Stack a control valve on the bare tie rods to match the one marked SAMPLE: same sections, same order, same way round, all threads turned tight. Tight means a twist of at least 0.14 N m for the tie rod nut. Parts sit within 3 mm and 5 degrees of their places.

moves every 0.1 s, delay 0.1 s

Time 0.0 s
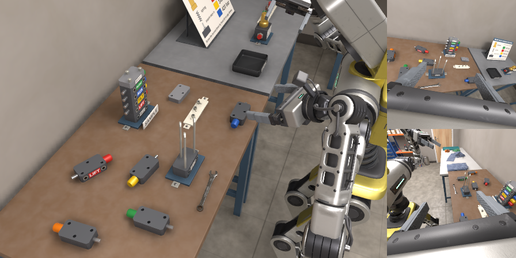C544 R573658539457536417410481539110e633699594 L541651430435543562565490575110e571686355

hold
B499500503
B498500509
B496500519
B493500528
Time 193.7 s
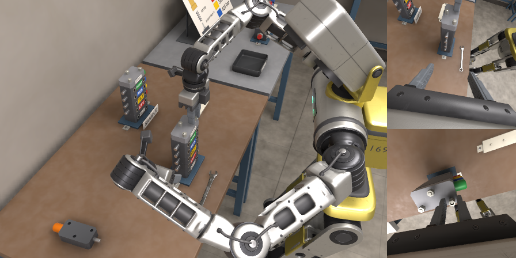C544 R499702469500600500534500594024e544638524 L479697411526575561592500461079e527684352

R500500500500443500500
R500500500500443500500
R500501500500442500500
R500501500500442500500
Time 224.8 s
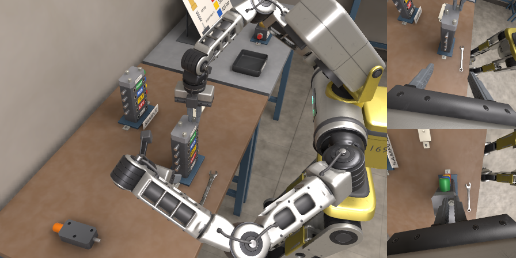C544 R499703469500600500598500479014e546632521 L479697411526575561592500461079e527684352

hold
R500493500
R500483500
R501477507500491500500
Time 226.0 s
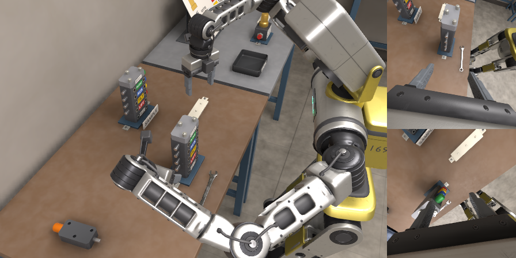C544 R504688493499600500572500570080e555633541 L479697411526575561592500461079e527684352

R506492532500461500500e514506521
R505493527500467500500
R504494521501476500500
R502497512501486500500
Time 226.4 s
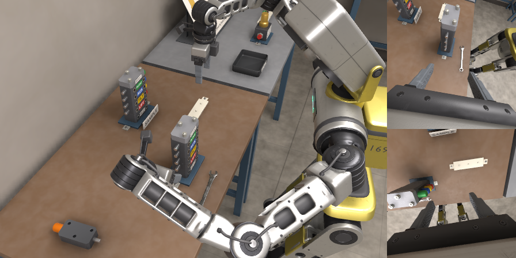C544 R506685506500600500526500597080e561636551 L480697411526575561592500461079e527684352

hold
R500500500500499500500
hold
hold
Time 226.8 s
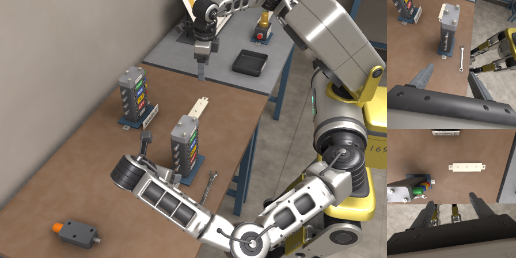C544 R506684508500600500517500598080e563637553 L479697411526575561592500461079e527684352

hold
hold
hold
hold
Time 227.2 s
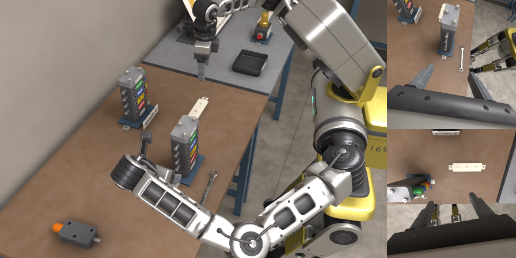C544 R506684508500600500517500598080e563637553 L479697411526575561592500461079e527684352

hold
hold
hold
hold
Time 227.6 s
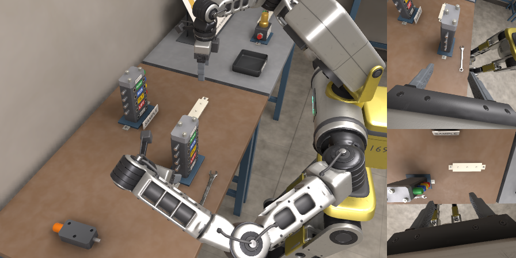C544 R506684508500600500518500598080e563637553 L479697411526575561592500461079e527684352

done
